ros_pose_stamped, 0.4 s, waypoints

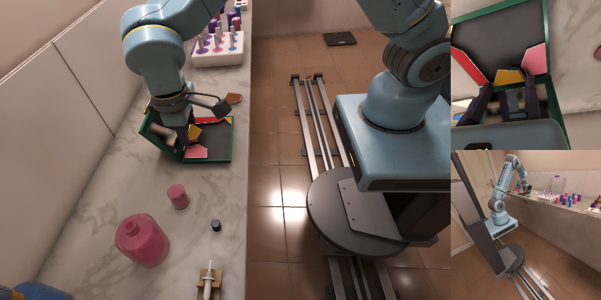R 581 226 927, 0 1 -100, 1 100 1, 57. Base. Camera 432 563 1261, 14 -66 -74, -99 -8 -12
pose: {position: {x: 0.5811, y: 0.2260, z: 0.9271}, orientation: {x: -0.003, y: -1.000, z: -0.007, w: 0.000}}
gripper: {position: 0.0567}
base: {forward: 0.0000, left: 0.0000, turn_left: 0.000}

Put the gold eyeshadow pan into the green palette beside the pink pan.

pose: {position: {x: 0.5811, y: 0.2260, z: 0.9217}, orientation: {x: -0.003, y: -1.000, z: -0.007, w: 0.000}}
gripper: {position: 0.0519}
base: {forward: 0.0000, left: 0.0001, turn_left: 0.000}
